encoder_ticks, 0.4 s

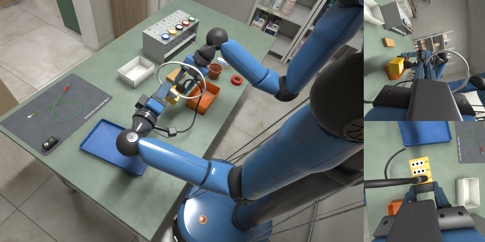R joints -10 -6 123 23 -94 -79, 437 -66 955, 28 44 -85, 95 1 32, 45. L joints 11 -2 103 91 -95 -14, 442 62 1057, 12 -99 0, -41 -5 91, 8. Torso joints 735. Base. Camera 219 504 1584, 18 -55 -81, -87 -47 13
1936,1978,3449,2308,980,1149,45,2177,2023,3218,3084,972,1889,8,735,0,0,2048

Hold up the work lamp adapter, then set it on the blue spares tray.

1949,2014,3451,2319,972,1069,35,2106,2027,3196,3071,1042,1870,0,735,0,0,2048
